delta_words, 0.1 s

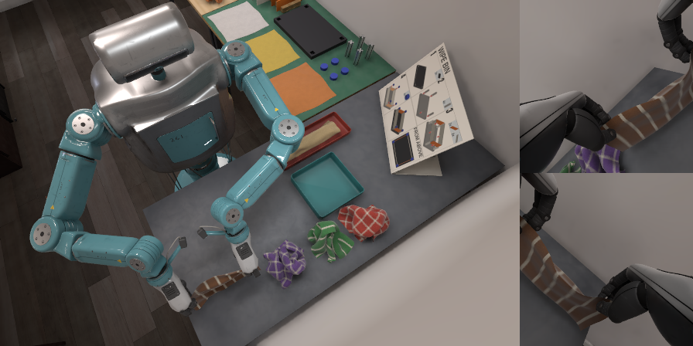R -247 887 33, 2 100 -4, 48 -5 -88, 0, tips 17 42 123, 23 57 125, 5 56 124. L -77 887 124, 2 100 -4, -48 5 87, 0, tips 16 -42 122, 21 -56 125, 5 -57 124. Base. Camera 1781, -4 90 44, 100 5 0

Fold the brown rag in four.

R left 4 up 11 away 11 ccw 1t501520491i498483493m499495498 L left 5 up 11 away 16 tipaway 0t502482492i499514495m500506497 B500500500
